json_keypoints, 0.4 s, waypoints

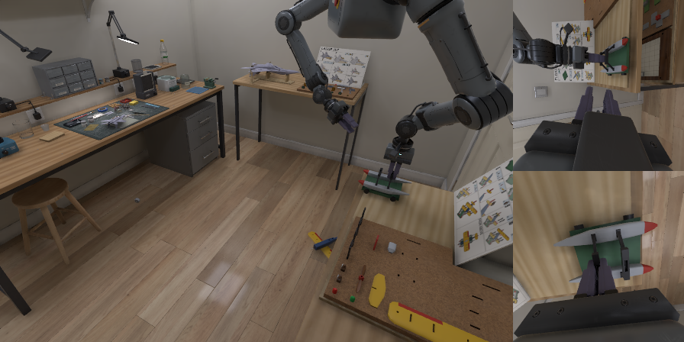R 216 -62 906, 0 0 -100, -91 42 0, 9. L 78 127 1017, 60 -69 -41, -26 31 -91, 22. Base. Camera -253 -1047 1534, -6 84 -55, 100 8 1
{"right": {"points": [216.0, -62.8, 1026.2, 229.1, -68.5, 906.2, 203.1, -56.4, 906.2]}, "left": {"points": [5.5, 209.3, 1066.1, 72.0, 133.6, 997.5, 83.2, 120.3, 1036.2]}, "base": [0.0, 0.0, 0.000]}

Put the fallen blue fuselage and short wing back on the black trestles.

{"right": {"points": [215.7, -63.0, 1025.2, 234.9, -71.5, 905.2, 197.1, -53.9, 905.2]}, "left": {"points": [5.3, 209.2, 1066.0, 71.9, 133.6, 997.6, 83.1, 120.3, 1036.2]}}
